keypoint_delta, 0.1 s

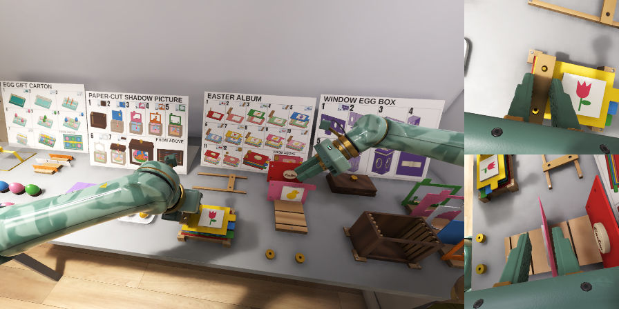R 206 380 377, -72 70 -2, 13 17 98, 27. L -123 422 290, 7 90 44, 99 -1 -13, 21. Base. Head -22 39. Camera 508, 0 63 78, 100 0 0

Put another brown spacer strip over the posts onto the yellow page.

R500500500 L500506500479499504521499498 E500500
